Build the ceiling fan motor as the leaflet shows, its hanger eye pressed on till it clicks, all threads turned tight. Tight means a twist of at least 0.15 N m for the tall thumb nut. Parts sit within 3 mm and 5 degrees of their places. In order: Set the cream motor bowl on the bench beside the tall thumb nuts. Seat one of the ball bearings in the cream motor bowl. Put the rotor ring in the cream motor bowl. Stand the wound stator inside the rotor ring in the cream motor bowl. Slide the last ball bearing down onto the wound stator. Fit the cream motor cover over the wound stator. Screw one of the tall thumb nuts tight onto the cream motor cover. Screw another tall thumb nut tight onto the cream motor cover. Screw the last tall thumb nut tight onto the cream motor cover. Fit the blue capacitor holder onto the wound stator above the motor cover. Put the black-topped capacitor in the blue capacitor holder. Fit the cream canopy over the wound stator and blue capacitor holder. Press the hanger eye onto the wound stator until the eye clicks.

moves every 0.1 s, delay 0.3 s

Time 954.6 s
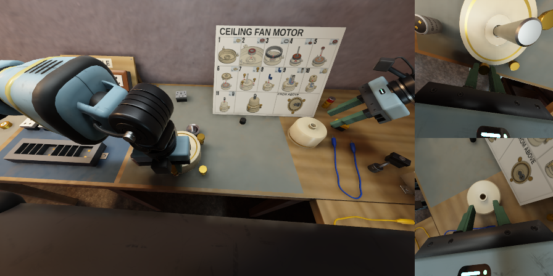C555 R594579325453587515531500595040e636537242 L471589289500600500600500493023e395531299

L500502500500556501500
L500502500500553501500e501500501
L500502500500534500500
L500502500500513500500
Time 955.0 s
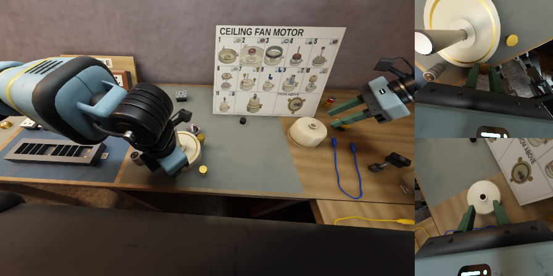C555 R594579325453587515531500595040e636537242 L471589289500600500562500421023e395532299

hold
hold
L500502500500498500510
L500502500500492500509
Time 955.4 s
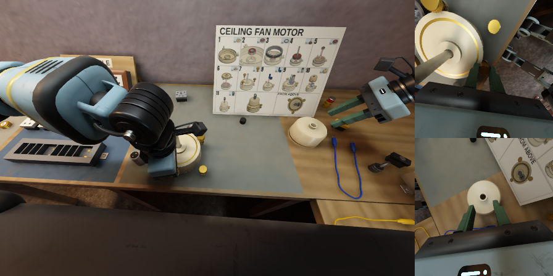C555 R593579325453587515531500595040e636537242 L471589289500600500516500401023e395531299

L500501500500474500500
L500499500500455500500
L500499500500445500500e500497500
L500500500500444500500
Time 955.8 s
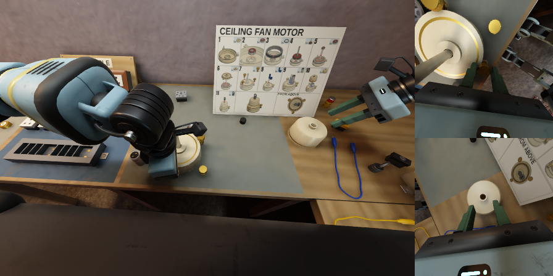C555 R594579325453587515531500595040e636537242 L471589289500600500520500402032e395532299

L500500500500444500500e500497500
L500500500500444500500
L500500500500443500500e500497500
L500500500500444500500
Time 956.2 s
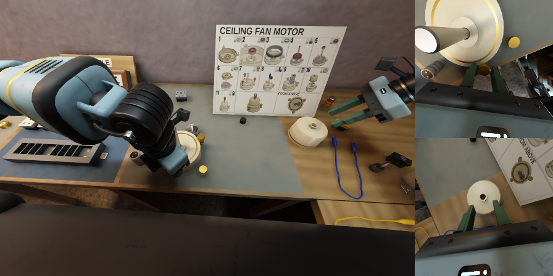C555 R594579325453587515531500595040e636537242 L471589288500600500580500440032e395531299

L500500500500444500500e500497500
L500500500500444500500
L500500500500444500500e500496499
Re500498499 L500499500500444500500
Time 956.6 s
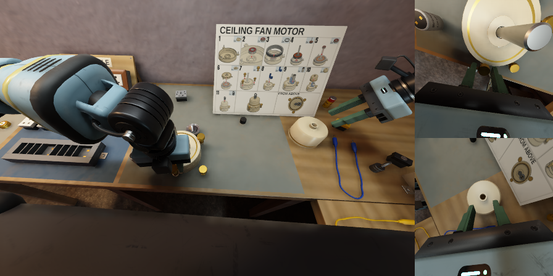C555 R594578325453587515531500595040e636537242 L471588288500600500598500519032e395530299

L500500500500443499500e500497499
L500502499500443500500
L501498501501444500500
L500500500500444500500e500498500
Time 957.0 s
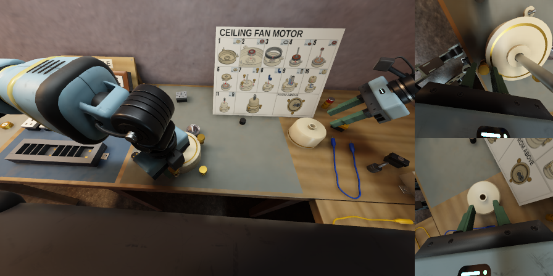C555 R594579325452587516531499595040e636538242 L471589289500600500552500585032e396530299

L500500500500444499500
L500500500500443500500e500496500
L500500500500443500500
L500500500500444500500e500496500
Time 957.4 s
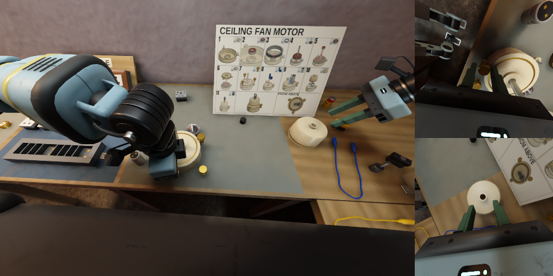C555 R594578325453587515531500595040e636538242 L471589288500600500473500596032e396528299

Re500498499 L500500500500444500500
L500500500500444500500
L500500500500444500500
L499502500499444500500
